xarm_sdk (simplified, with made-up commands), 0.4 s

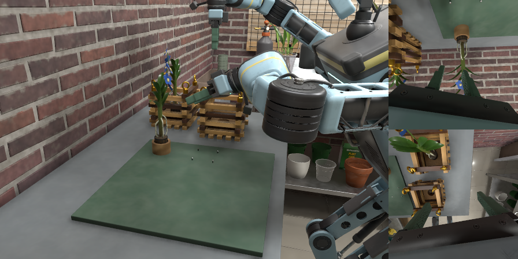R 534 -284 287, 0 0 -100, 0 -100 0, 110. L 578 63 171, 87 -16 -46, 29 93 24, 42. Base. Camera 488 959 433, 9 -93 -36, -100 -10 0
right.set_servo_cartesian([533.6, -283.8, 286.7, -180.0, 0.0, 0.0])
right.set_gripper_position(850)
left.set_servo_cartesian([577.7, 63.2, 170.8, 153.0, 58.7, 138.9])
left.set_gripper_position(322)
base.move(0.0, 0.0, 0.0)

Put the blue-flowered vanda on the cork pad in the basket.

left.set_servo_cartesian([600.1, 90.6, 154.7, 179.3, 71.8, 169.4])
base.move(0.0, 0.1, 0.0)
